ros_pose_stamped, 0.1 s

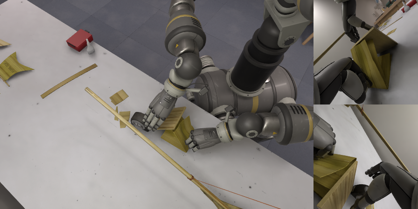R 518 269 839, 19 -14 -97, 62 79 0, 80, tips 13 -7 104, 17 84 106, 3 87 105, -10 87 102, -24 86 87. L 423 343 770, 34 -1 -94, -94 1 -34, 0, tips 18 -37 67, 16 -31 100, 5 -36 62, -8 -33 55, -18 -32 50. Camera 578 566 1466, -8 -48 -87, -99 14 1
right_pose: {position: {x: 0.5179, y: 0.2688, z: 0.8386}, orientation: {x: 0.324, y: 0.939, z: -0.037, w: 0.112}}
right_gripper: {position: 0.0801}
right_thumb: {thumb_x: 0.0129, thumb_y: -0.0074, thumb_z: 0.1042}
right_index: {index_x: 0.0172, index_y: 0.0838, index_z: 0.1059}
right_middle: {middle_x: 0.0033, middle_y: 0.0868, middle_z: 0.1053}
right_ring: {ring_x: -0.0101, ring_y: 0.0873, ring_z: 0.1023}
right_little: {little_x: -0.0235, little_y: 0.0856, little_z: 0.0870}
left_pose: {position: {x: 0.4230, y: 0.3428, z: 0.7703}, orientation: {x: -0.691, y: 0.702, z: -0.124, w: 0.121}}
left_gripper: {position: 0.0000}
left_thumb: {thumb_x: 0.0181, thumb_y: -0.0368, thumb_z: 0.0675}
left_index: {index_x: 0.0163, index_y: -0.0307, index_z: 0.1004}
left_middle: {middle_x: 0.0052, middle_y: -0.0363, middle_z: 0.0622}
left_ring: {ring_x: -0.0084, ring_y: -0.0335, ring_z: 0.0553}
left_little: {little_x: -0.0184, little_y: -0.0322, little_z: 0.0499}

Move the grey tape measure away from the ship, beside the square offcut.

right_pose: {position: {x: 0.5436, y: 0.2601, z: 0.8423}, orientation: {x: 0.315, y: 0.947, z: -0.006, w: 0.059}}
right_gripper: {position: 0.0722}
right_thumb: {thumb_x: 0.0129, thumb_y: -0.0034, thumb_z: 0.1042}
right_index: {index_x: 0.0174, index_y: 0.0825, index_z: 0.1058}
right_middle: {middle_x: 0.0033, middle_y: 0.0817, middle_z: 0.1053}
right_ring: {ring_x: -0.0101, ring_y: 0.0835, ring_z: 0.1023}
right_little: {little_x: -0.0235, little_y: 0.0826, little_z: 0.0890}
left_pose: {position: {x: 0.4222, y: 0.3428, z: 0.7673}, orientation: {x: -0.692, y: 0.702, z: -0.122, w: 0.119}}
left_thumb: {thumb_x: 0.0184, thumb_y: -0.0375, thumb_z: 0.0677}
left_index: {index_x: 0.0163, index_y: -0.0297, index_z: 0.0994}
left_middle: {middle_x: 0.0051, middle_y: -0.0363, middle_z: 0.0621}
left_ring: {ring_x: -0.0084, ring_y: -0.0335, ring_z: 0.0552}
left_little: {little_x: -0.0183, little_y: -0.0322, little_z: 0.0498}
